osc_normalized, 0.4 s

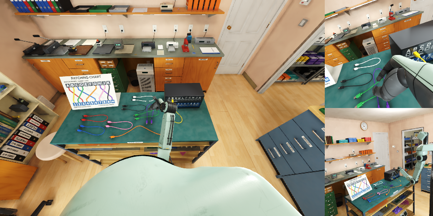R 601 -235 997, 46 59 -67, 58 -77 -27, 9, tips 19 37 149, 21 76 150, 8 53 89, -14 48 80. Base. Head -31 52. Camera 94 -39 1676, 53 -32 -79, -51 -86 0

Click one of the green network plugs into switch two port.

[0.128, 0.182, -0.181, -0.076, -0.118, 0.409, 0.85, 0.000, 0.000, 0.000, 0.000, 0.000, 0.000, 0.000, 0.000, 0.000, 0.000, 0.000, 0.000, 0.000, 0.000, 0.000, 0.000, 0.000]
